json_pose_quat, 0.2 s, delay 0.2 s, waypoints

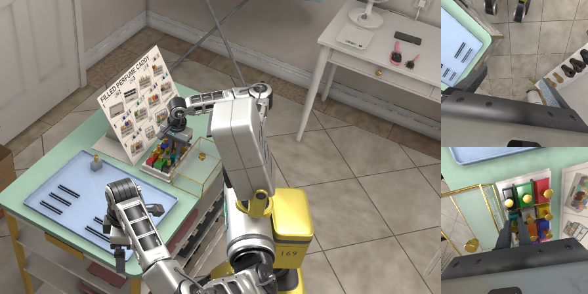R 250 -483 852, 0 0 -100, 88 -47 0, 15. L 380 136 1107, 0 0 -100, 0 100 0, 110. Base. Camera 297 901 2207, -11 -72 -69, -99 4 12
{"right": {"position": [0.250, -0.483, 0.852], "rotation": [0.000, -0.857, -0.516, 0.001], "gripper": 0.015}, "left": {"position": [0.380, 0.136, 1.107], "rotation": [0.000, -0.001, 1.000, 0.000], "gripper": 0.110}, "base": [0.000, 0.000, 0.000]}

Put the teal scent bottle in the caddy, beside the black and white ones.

{"right": {"position": [0.250, -0.483, 0.842], "rotation": [0.000, -0.857, -0.516, 0.000], "gripper": 0.000}, "left": {"position": [0.380, 0.136, 1.108]}, "base": [-0.001, 0.000, 0.000]}
